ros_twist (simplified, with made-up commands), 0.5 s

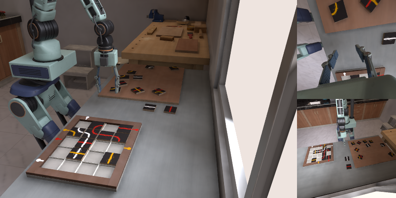R 374 -85 88, 0 0 -100, 99 13 0, 70. Base. Camera 761 -1087 573, -17 88 -45, 98 19 2

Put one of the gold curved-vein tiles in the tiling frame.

twist: {linear: {x: -0.016, y: 0.209, z: -0.036}, angular: {x: -0.01, y: 0.00, z: 0.08}}
gripper: {position: 0.070}
cmd_vel: {linear: {x: 0.000, y: 0.000}, angular: {z: 0.000}}
